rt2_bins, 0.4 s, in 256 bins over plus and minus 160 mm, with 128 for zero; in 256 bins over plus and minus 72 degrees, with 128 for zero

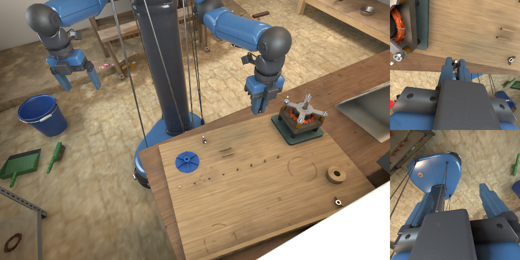R 215 -245 157, 0 0 -100, 0 -100 0, 94. L 331 335 112, 1 -2 -100, 29 -96 2, 13. Base. Camera 812 155 635, -62 -3 -79, 3 100 -6

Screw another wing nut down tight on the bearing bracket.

0 128 128 128 128 128 128 0 111 193 154 129 128 130 232 128 128 128
